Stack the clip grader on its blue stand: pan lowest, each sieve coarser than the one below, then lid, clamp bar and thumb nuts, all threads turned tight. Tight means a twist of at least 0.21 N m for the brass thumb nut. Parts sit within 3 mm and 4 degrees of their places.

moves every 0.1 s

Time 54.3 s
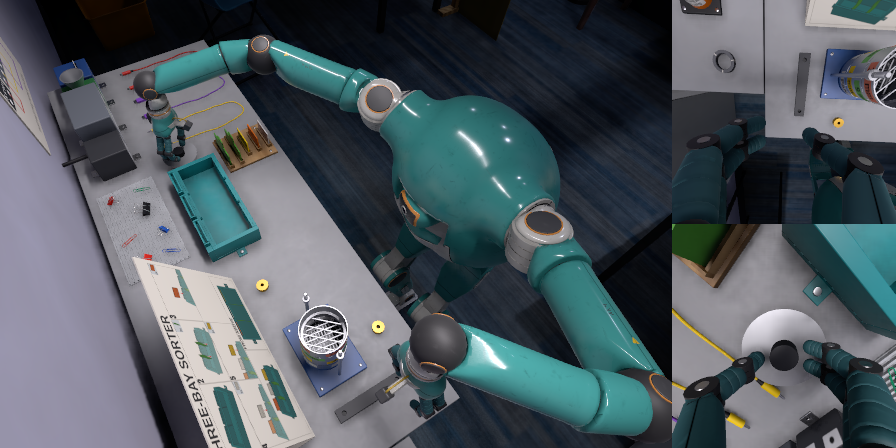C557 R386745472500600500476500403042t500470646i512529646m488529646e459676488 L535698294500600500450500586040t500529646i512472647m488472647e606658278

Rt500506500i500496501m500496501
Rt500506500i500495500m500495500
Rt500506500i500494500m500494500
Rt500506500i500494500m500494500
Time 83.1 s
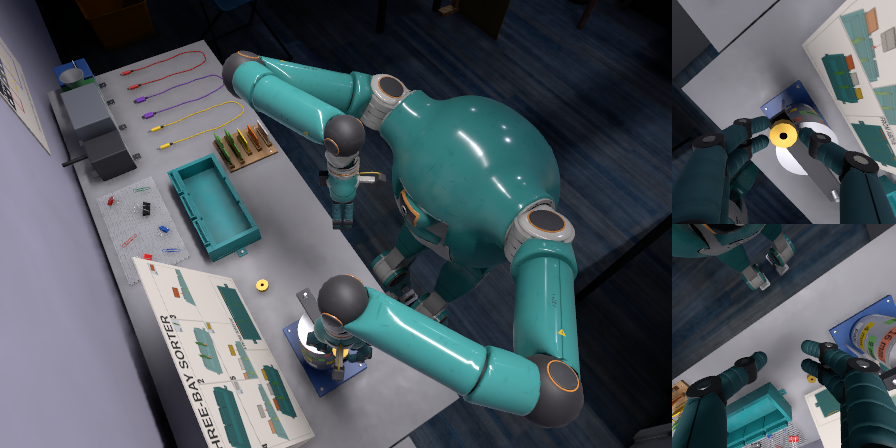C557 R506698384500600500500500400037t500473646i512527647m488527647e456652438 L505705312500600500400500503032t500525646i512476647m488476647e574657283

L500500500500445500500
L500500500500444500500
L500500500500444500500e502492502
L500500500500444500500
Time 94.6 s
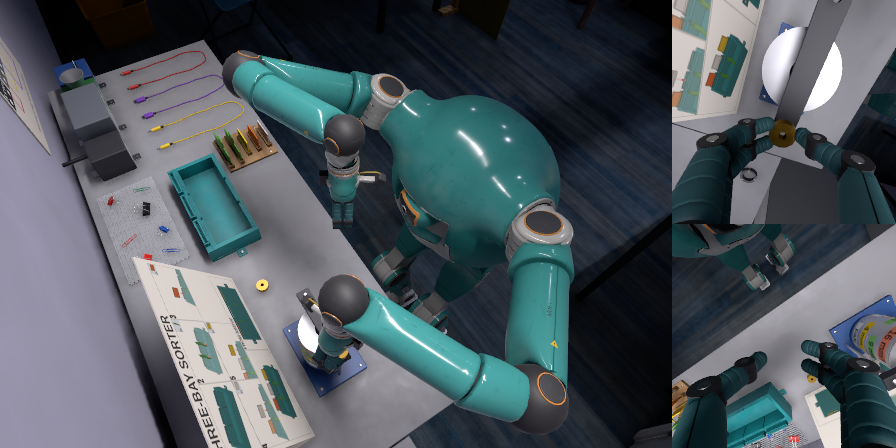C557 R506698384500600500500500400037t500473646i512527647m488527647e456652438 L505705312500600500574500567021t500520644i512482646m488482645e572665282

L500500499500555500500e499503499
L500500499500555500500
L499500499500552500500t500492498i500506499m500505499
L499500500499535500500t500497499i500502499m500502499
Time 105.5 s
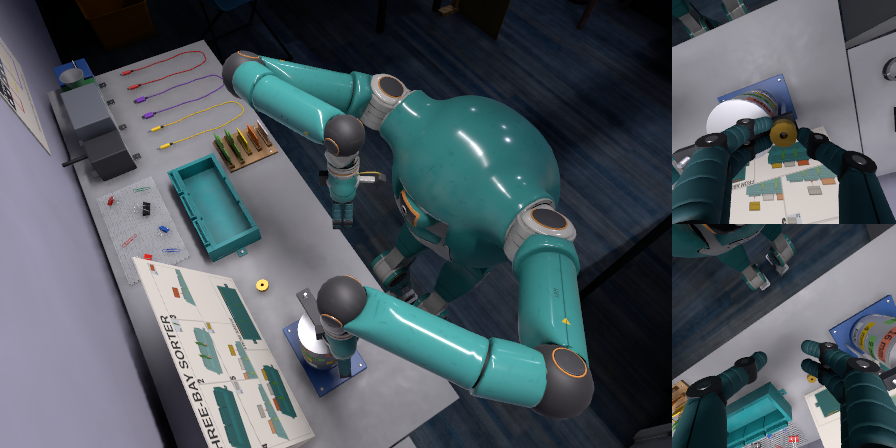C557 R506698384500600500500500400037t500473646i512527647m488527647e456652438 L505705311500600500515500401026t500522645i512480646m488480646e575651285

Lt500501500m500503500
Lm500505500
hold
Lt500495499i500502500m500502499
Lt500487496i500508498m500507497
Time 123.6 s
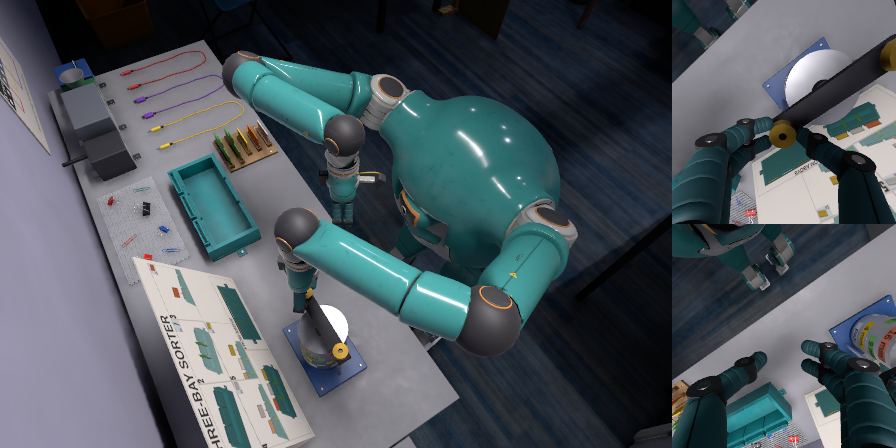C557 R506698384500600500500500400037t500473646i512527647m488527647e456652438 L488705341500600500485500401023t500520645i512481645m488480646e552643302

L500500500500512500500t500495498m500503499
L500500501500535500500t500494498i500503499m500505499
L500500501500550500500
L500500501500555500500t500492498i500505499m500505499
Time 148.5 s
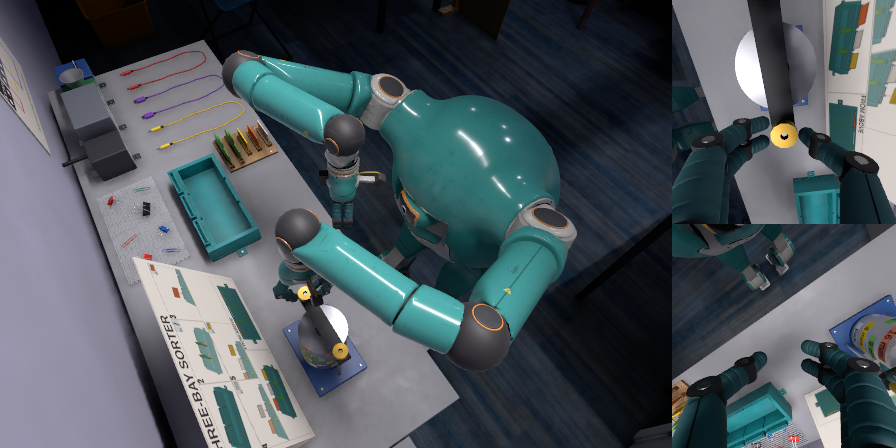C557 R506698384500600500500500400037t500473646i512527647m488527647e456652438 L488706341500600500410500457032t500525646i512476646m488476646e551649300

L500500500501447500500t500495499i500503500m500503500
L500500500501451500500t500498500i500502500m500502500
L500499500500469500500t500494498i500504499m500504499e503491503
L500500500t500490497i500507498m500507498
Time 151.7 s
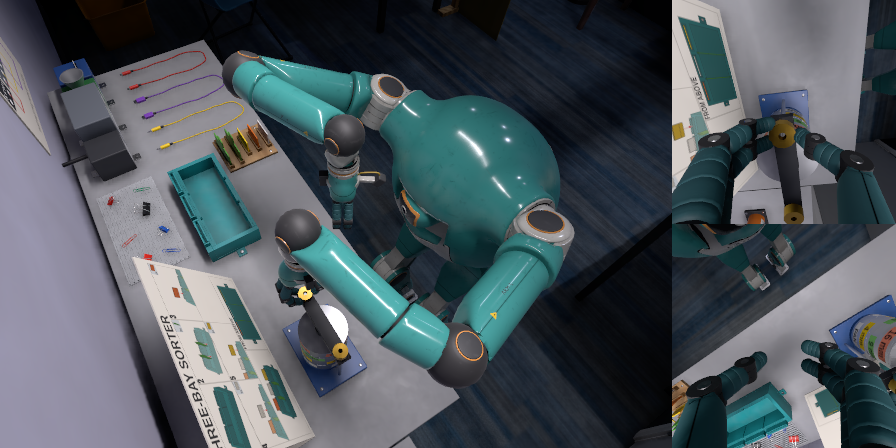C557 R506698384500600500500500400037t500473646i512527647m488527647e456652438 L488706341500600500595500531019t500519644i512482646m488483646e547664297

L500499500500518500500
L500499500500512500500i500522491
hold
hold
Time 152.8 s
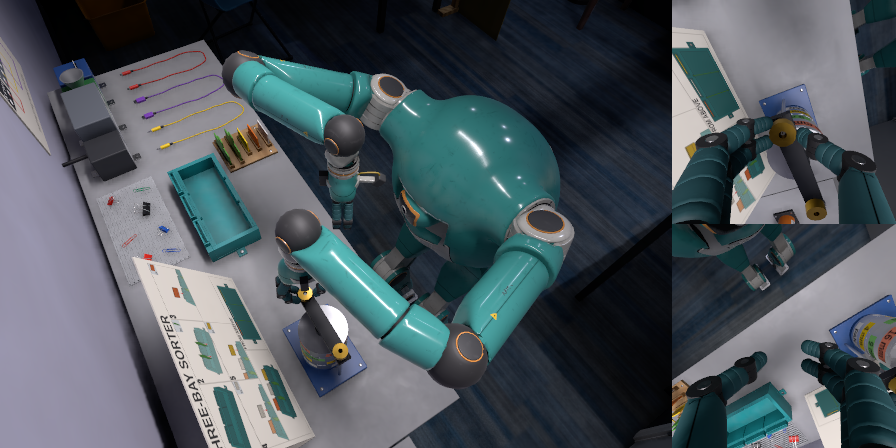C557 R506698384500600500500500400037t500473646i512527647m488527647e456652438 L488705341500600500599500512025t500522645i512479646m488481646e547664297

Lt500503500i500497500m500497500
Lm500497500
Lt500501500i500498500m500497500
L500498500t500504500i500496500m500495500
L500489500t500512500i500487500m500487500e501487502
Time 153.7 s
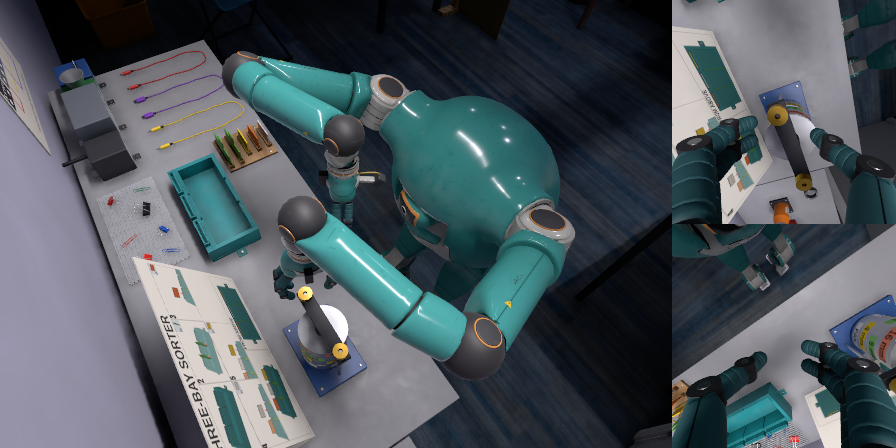C557 R506698384500600500500500400037t500473646i512527647m488527647e456652438 L492694339500600500599500516058t500538645i512463646m488463646e552653297

L539489478500485500500e538489478
L542497476500484500500e541497476
L539496478500485500500e540497480
L532498483500488499500
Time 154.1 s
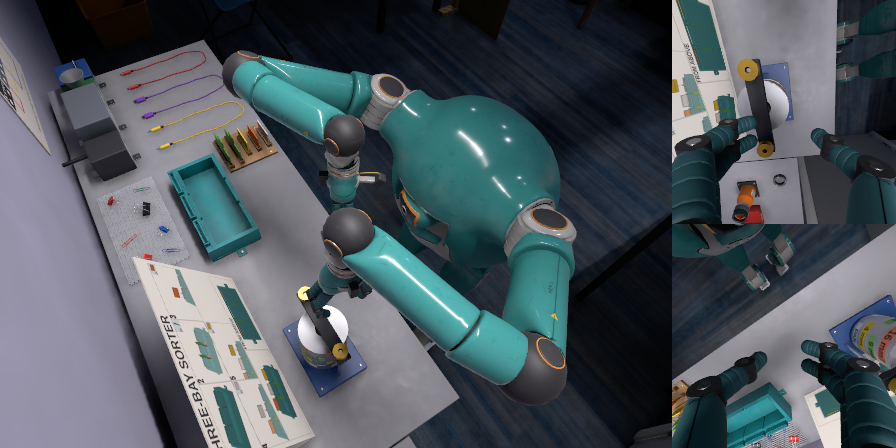C557 R506698384500600500500500400037t500473646i512527647m488527647e456652438 L508690329499600500593501538059t500538645i512462646m488463646e569650288

L522498488500491499500
L511499494
hold
L500500500
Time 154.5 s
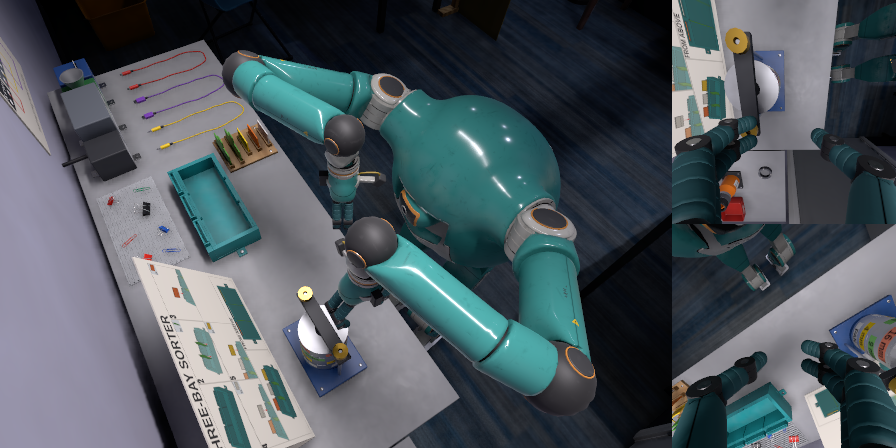C557 R506698384500600500500500400037t500473646i512527647m488527647e456652438 L514689326500600500589500545059t500538645i512462646m488463646e575650285

hold
hold
hold
hold
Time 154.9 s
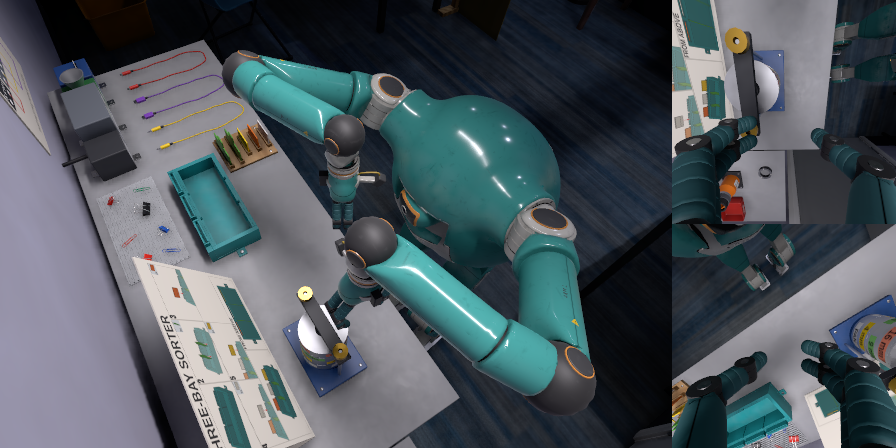C557 R506698384500600500500500400037t500473646i512527647m488527647e456652438 L514689326500600500589500545059t500538645i512462646m488463646e575650285

hold
hold
hold
hold
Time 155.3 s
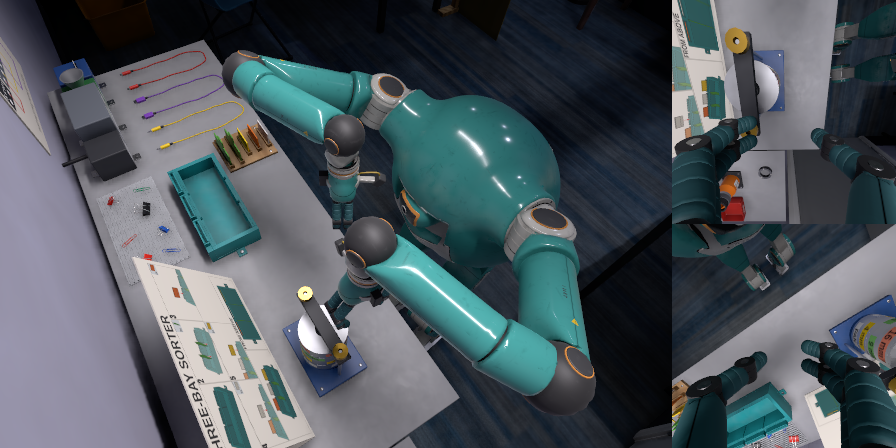C557 R506698384500600500500500400037t500473646i512527647m488527647e456652438 L514689326500600500589500545059t500538645i512462646m488463646e575650285

done
